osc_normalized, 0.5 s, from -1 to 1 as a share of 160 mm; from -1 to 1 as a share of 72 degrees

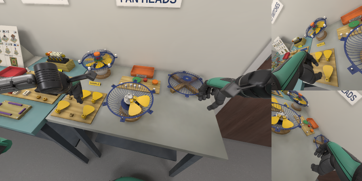R 427 -174 173, 0 0 -100, 90 43 0, 30, tips 15 24 125, 21 69 126, 4 70 126, -12 70 122, -27 72 109. L 372 335 133, -2 3 -100, -86 -50 1, 11, tips 15 -28 124, 16 -66 125, 6 -43 74, -10 -40 66, -22 -39 60. Base. Head 13 42. Camera 109 19 512, 68 17 -72, 22 -97 -1

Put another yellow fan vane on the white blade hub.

[0.000, 0.000, 0.000, 0.000, 0.000, 0.000, 0.37, 0.000, 0.000, 0.000, 0.000, 0.000, 0.000, 0.000, 0.000, 0.000, 0.000, 0.000, 0.000, 0.000, 0.000, 0.000, -0.128, 0.727, -0.279, 0.004, 0.002, 0.615, 0.76, 0.000, 0.000, 0.000, 0.000, 0.000, 0.000, 0.000, 0.000, 0.000, 0.000, 0.000, 0.000, 0.000, 0.000, 0.000, 0.000, 0.000, 0.000, 0.000, 0.000]
